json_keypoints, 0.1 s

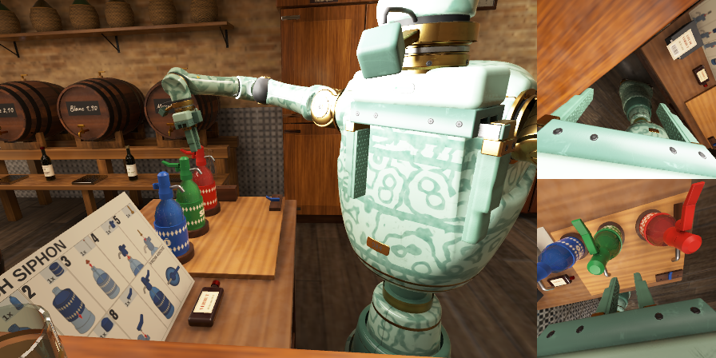R 327 -602 305, -13 11 -99, -66 -75 0, 27. L 428 222 409, 0 0 -100, 0 -100 0, 110. Base. Camera 686 374 531, -52 -79 -33, -83 56 -4
{"right": {"points": [341.9, -615.5, 422.8, 342.0, -584.1, 304.7, 311.2, -619.3, 304.6]}, "left": {"points": [427.4, 221.4, 528.8, 427.8, 156.5, 408.7, 427.9, 286.5, 408.8]}, "base": [0.0, 0.0, 0.000]}

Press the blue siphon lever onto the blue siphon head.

{"right": {"points": [322.9, -614.2, 410.6, 322.5, -582.9, 292.4, 292.0, -618.3, 292.4]}, "left": {"points": [427.5, 221.4, 528.9, 428.0, 156.6, 408.8, 428.0, 286.6, 409.0]}, "base": [0.2, 0.1, 0.000]}
